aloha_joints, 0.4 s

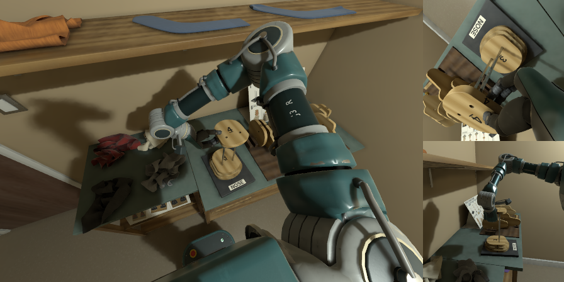R joints 105 17 -125 105 90 -104 -14, 441 -172 288, 7 -99 -11, -7 10 -99, 11, tips 15 34 124, 23 60 125, 6 60 125, -10 43 56, -22 42 51. Torso joints 807. Base. Head -20 53. Camera 124 -28 719, 56 -20 -80, -34 -94 0
[1.835, 0.302, -2.181, 1.827, 1.566, -1.815, -0.244, 0.11, 0.015, 0.034, 0.124, 0.023, 0.060, 0.125, 0.006, 0.060, 0.125, -0.010, 0.043, 0.056, -0.022, 0.042, 0.051, 0.807, 0.000, 0.000, 0.000, -0.351, 0.930]

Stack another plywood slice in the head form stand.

[1.820, 0.292, -2.184, 1.815, 1.558, -1.810, -0.241, 0.00, 0.016, 0.051, 0.118, 0.022, 0.052, 0.122, 0.006, 0.051, 0.121, -0.010, 0.043, 0.056, -0.021, 0.041, 0.052, 0.807, 0.000, 0.000, 0.000, -0.350, 0.929]
